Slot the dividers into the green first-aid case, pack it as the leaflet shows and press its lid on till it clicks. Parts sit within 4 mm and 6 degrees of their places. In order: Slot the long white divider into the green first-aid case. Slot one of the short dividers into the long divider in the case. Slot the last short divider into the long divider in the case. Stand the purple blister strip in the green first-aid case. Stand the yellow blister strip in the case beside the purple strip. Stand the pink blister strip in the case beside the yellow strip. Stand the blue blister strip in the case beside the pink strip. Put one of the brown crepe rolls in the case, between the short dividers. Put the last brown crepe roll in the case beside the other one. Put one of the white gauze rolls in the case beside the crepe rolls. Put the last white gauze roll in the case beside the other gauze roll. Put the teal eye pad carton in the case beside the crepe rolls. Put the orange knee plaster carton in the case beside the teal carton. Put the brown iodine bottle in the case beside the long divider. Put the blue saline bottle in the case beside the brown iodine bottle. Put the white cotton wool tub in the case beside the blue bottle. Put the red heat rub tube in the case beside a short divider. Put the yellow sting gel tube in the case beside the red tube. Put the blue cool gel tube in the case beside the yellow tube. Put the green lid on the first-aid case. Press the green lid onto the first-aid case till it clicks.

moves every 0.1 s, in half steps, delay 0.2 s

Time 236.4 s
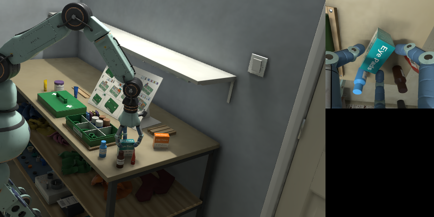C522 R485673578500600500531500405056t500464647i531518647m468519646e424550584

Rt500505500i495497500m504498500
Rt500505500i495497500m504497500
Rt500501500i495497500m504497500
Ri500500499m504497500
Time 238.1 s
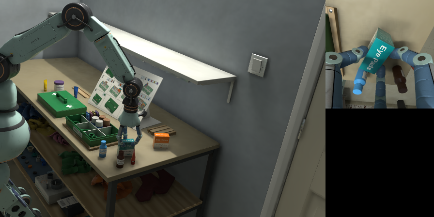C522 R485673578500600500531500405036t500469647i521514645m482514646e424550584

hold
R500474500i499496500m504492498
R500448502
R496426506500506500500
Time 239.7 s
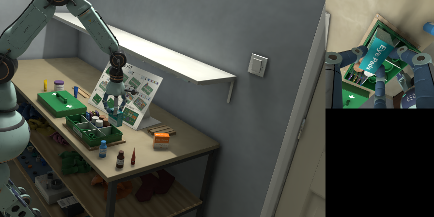C522 R465655611502600502422502437036t500468647i521513645m481512646e403532598

Ri501496499
hold
hold
R500502498
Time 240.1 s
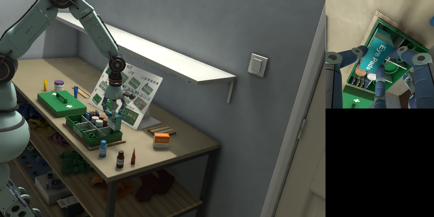C522 R464658611501600502421502439037t500468647i521512645m481512646e405533598

R500508496
R500524498500498500500
R500540500
R500548500
R498548500
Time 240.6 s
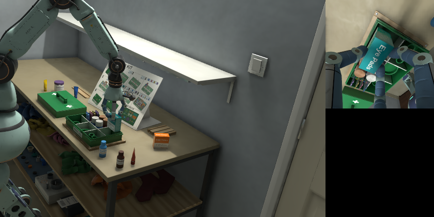C522 R464662610501600502421502438037t500468647i521512645m481512646e408536599

R500540500
R500528500
R500514500
hold
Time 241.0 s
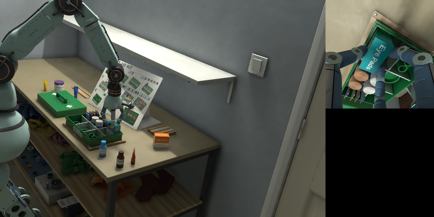C522 R464671610501600502421502438037t500468647i521512645m481512646e413540600

hold
Rt500495500i502501499m498501499
hold
Rt500496500
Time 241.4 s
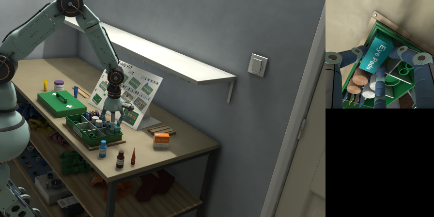C522 R464672610501600502422502438037t500468647i522512645m481512646e413540600

Rt500498500i503502500m497502500
Ri503502501m496502501
Ri502501501
Ri500500501
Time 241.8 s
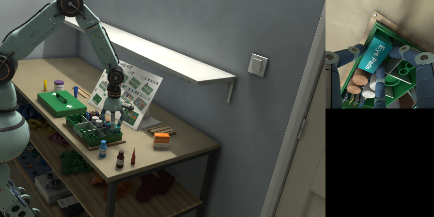C522 R464672610501600502421502438044t500463647i524514644m479514645e413540600

Rm499500501
Ri500500501
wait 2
R502476500i501501501
R508452499502496500500
R532440499504482498500
